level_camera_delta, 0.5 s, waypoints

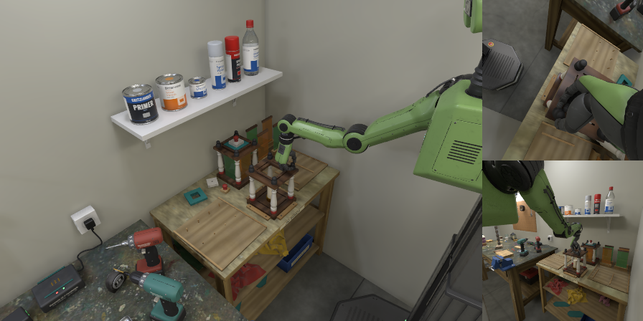R 194 829 1104, 44 82 37, -63 58 -52, 21, tips 13 27 124, 24 61 125, 6 65 126, -10 42 58. Base. Camera 1067, -3 58 81, 100 5 0

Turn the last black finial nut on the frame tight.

R502501505502632500483t504520494i499494498m500489496r500501499 B500500500
